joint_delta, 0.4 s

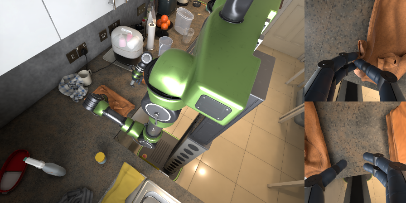R joints -11 -8 122 37 -92 113, 424 -91 1022, 13 0 -99, -10 -99 -1, 30, tips 0 -24 146, 12 23 147, -12 23 147. L joints 7 -2 112 39 -98 112, 460 199 996, 0 0 -100, 33 -95 0, 0, tips 0 7 144, 12 -4 146, -12 -3 147. Torso joints 774. Base. Camera 3 482 1903, 23 -49 -84, -84 -54 9

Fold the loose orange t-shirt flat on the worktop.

R500500500500500500499t500500500i500500500m500500500 L444511505506476501500t500473483i500521488m500524486 B500500500
